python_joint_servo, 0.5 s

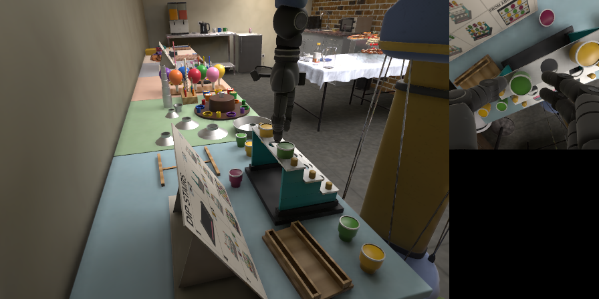R joints 99 40 -118 118 -67 -5 -47, 650 -203 260, 2 0 -100, -85 -52 -2, 53, tips 0 -39 177, 15 37 178, -15 37 178. Torso joints 886. Base. Camera 1178 184 543, -57 -67 -47, -75 66 -3
arm.servo_j([1.735, 0.706, -2.061, 2.056, -1.168, -0.087, -0.814])
arm.gripper.move(0.053)
arm.move_thumb(0.000, -0.039, 0.177)
arm.move_index(0.015, 0.037, 0.178)
arm.move_middle(-0.015, 0.037, 0.178)
torso.move(0.886)
base.move(0.000, 0.000, 0.000)

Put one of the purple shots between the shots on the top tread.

arm.servo_j([1.742, 0.854, -2.127, 1.982, -1.130, -0.073, -1.006])
arm.gripper.move(0.056)
arm.move_thumb(0.000, -0.041, 0.177)
arm.move_index(0.015, 0.038, 0.178)
arm.move_middle(-0.015, 0.039, 0.178)
torso.move(0.881)
base.move(0.000, 0.000, 0.001)
